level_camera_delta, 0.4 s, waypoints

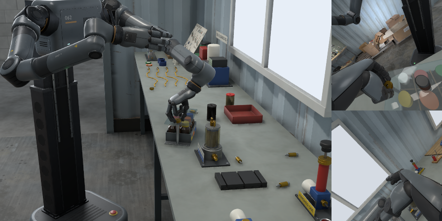R -39 219 1434, 55 22 81, 82 7 -57, 96, tips 17 -13 122, 29 106 123, 6 107 125, -18 107 121. L 49 575 1557, 0 100 0, 97 0 26, 21, tips 17 -27 124, 25 -64 125, 6 -64 124, -14 -43 57. Base. Camera 692, 0 33 94, 100 0 0

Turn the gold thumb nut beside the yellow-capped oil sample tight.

R500500500 L500498499500472500506t500504500i500497500m500497500r500502500 B500500500
